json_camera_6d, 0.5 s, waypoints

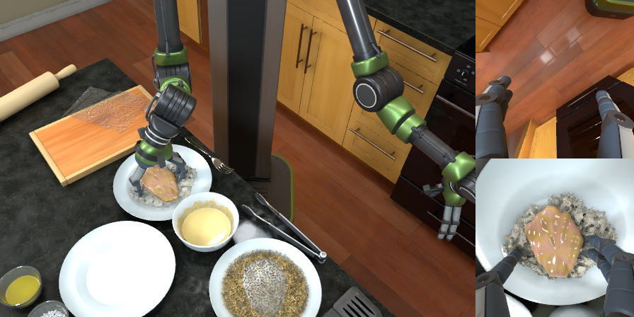R -198 60 1108, 0 67 75, 83 -42 38, 103, tips 0 -60 145, 12 60 147, -12 60 147. L 579 158 1252, -1 66 75, 7 -75 66, 126, tips 0 75 145, 12 -74 147, -12 -74 147. Camera 1809, 1 -67 -75
{"right": {"position": [-0.198, 0.060, 1.108], "rotation": [-0.562, -0.619, 0.550, 0.827, -0.416, 0.377], "gripper": 0.103, "thumb": [0.000, -0.060, 0.145], "index": [0.012, 0.060, 0.147], "middle": [-0.012, 0.060, 0.147]}, "left": {"position": [0.579, 0.158, 1.252], "rotation": [-0.997, -0.061, 0.039, 0.072, -0.745, 0.663], "gripper": 0.126, "thumb": [0.000, 0.075, 0.145], "index": [0.012, -0.074, 0.147], "middle": [-0.012, -0.074, 0.147]}}

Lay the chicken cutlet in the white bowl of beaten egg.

{"right": {"position": [-0.187, 0.054, 1.113], "rotation": [-0.561, -0.619, 0.550, 0.828, -0.416, 0.377], "gripper": 0.102, "thumb": [0.000, -0.060, 0.145], "index": [0.012, 0.060, 0.147], "middle": [-0.012, 0.059, 0.147]}, "left": {"position": [0.579, 0.158, 1.252], "rotation": [-0.997, -0.060, 0.040, 0.072, -0.745, 0.664], "gripper": 0.126, "thumb": [0.000, 0.075, 0.145], "index": [0.012, -0.074, 0.147], "middle": [-0.012, -0.074, 0.147]}}
